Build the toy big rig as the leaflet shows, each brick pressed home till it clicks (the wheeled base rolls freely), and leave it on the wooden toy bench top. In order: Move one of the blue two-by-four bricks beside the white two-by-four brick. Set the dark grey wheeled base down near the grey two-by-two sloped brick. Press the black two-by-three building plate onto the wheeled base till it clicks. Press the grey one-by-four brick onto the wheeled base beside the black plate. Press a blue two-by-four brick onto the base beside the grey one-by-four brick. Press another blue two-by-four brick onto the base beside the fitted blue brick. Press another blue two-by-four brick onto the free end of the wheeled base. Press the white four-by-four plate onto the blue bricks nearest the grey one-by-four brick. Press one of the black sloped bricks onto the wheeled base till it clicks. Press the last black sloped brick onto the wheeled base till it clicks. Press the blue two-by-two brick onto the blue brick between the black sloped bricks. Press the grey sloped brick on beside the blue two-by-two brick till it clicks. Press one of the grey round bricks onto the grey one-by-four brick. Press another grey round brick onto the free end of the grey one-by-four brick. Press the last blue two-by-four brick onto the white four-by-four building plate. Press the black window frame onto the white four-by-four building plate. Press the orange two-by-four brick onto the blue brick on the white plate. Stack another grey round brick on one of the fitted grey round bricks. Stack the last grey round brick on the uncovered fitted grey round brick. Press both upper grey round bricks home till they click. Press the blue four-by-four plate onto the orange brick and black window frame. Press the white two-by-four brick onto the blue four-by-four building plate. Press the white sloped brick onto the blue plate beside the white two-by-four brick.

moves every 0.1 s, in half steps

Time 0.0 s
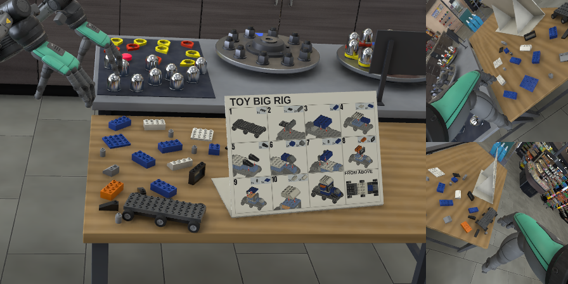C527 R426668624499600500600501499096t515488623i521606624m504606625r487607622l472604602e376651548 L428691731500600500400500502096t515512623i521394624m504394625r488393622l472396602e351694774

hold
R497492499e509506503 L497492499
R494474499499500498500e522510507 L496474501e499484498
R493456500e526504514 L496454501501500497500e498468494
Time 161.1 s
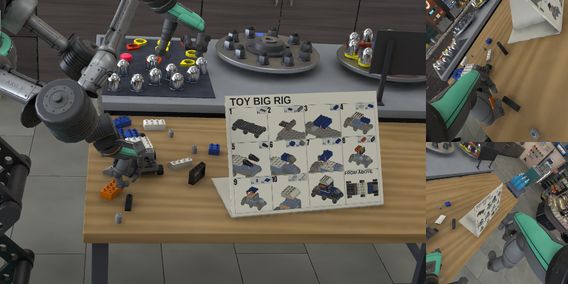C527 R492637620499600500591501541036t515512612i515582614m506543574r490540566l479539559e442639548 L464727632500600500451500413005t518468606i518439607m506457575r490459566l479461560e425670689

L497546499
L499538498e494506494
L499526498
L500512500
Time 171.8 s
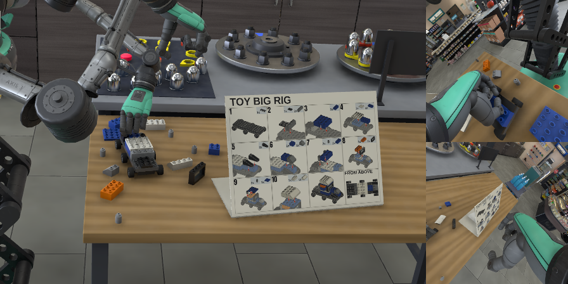C527 R492637620499600500591501541036t515512612i515582614m506543574r490540566l479539559e442639548 L456725696493599491520510597000t518465606i519445608m506456570r490459562l478460556e400643754

L501502497
L500502500
L500504500
hold
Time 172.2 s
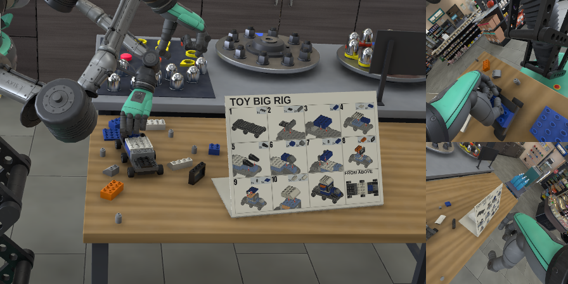C527 R492637619499600500591500541036t515512612i515582614m506543574r490540566l479539559e442639548 L456726696493599491520510597000t518465606i519446607m506456570r490459562l478460556e401644753

hold
L500502500
hold
hold
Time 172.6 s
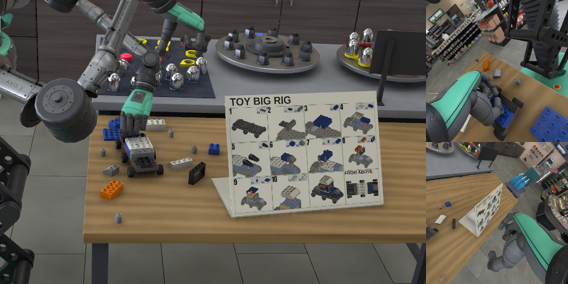C527 R492637619499600500591500541036t515512612i515582614m506543574r490540566l479539559e442639548 L456726696493599491520510597000t518465606i519446607m506456570r490459562l478460556e401644753

L500500500
L500498500
hold
L499498503
L499500503
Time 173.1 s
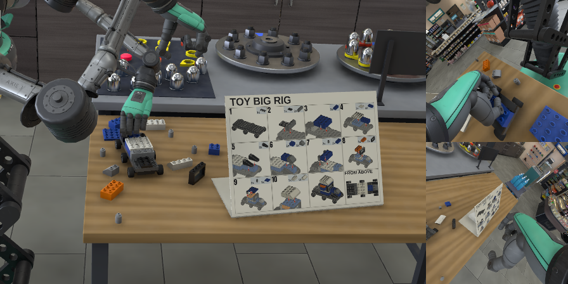C527 R492637620499600500591501541036t515512612i515582614m506543574r490540566l479539559e442639548 L456726696493599491520510597000t518465606i519446607m506457570r490459562l478460556e401644753

L500502500
hold
L500504500t500499500i501502499
hold
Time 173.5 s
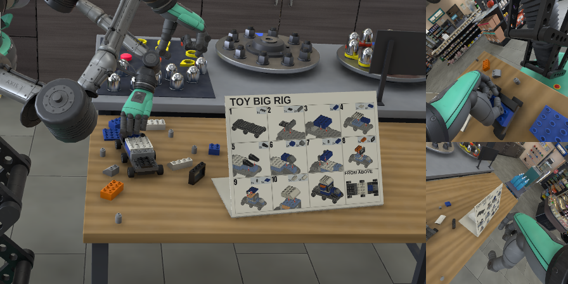C527 R492637619499600500591500541036t515512612i515582614m506543574r490540566l479539559e442639548 L456726696493599491520510598000t518464606i519446607m506457570r490459562l478460556e401644753

hold
Li500502499
hold
hold
